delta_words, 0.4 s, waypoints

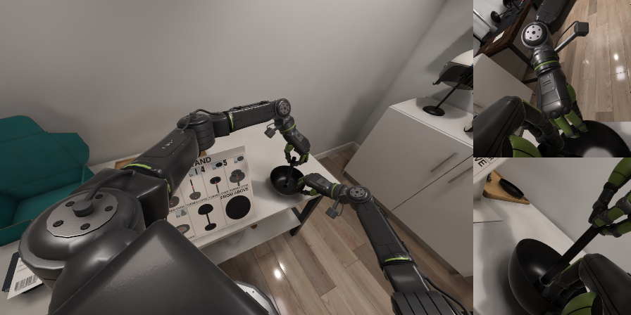R 275 623 398, -22 93 29, -57 -36 74, 0, tips 14 38 124, 24 50 124, 6 52 126, -10 43 56, -22 41 51. L 223 503 452, 0 100 1, -84 0 54, 7, tips 15 -36 123, 23 -55 123, 6 -60 125, -11 -43 56, -22 -42 51. Base. Head 37 46. Camera 674, 0 73 69, 100 0 0

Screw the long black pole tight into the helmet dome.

R right 1 down 1 open 1t502511496i498493497m499494497r500500500l500500500 L right 1 away 3 cw 24 close 7t500499500i500502500m500501500r500500500l501501501
